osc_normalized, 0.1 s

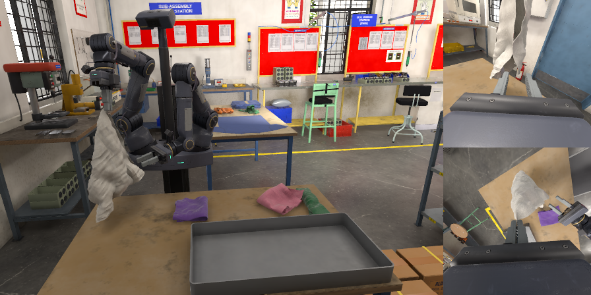R 528 -158 487, 24 0 -97, -91 34 -22, 2. L 423 -85 231, 56 -82 -16, -81 -57 10, 36. Base. Camera 1581 164 665, -95 7 -32, 9 100 -3

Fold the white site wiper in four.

[0.000, 0.000, 0.000, 0.000, 0.000, 0.000, 1.00, 0.000, 0.000, 0.000, 0.000, 0.000, 0.000, 0.35, 0.000, 0.000, 0.000]
